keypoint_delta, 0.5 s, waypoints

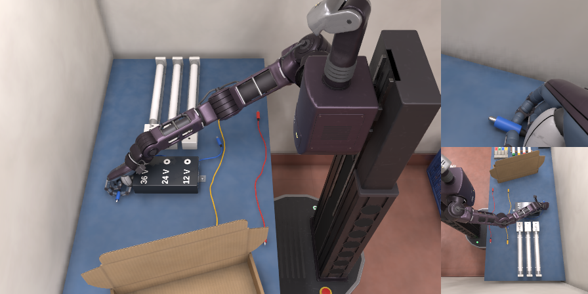R -336 1213 684, -4 85 -52, -100 0 7, 0, tips 14 30 89, 16 48 91, 5 36 55, -8 33 50, -18 33 45. Base. Camera 1211, -1 81 58, 100 1 0

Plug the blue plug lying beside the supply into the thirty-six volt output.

R499468502505499499496499499t502506498i501494497m500501498r499502498l500501498 B500500500
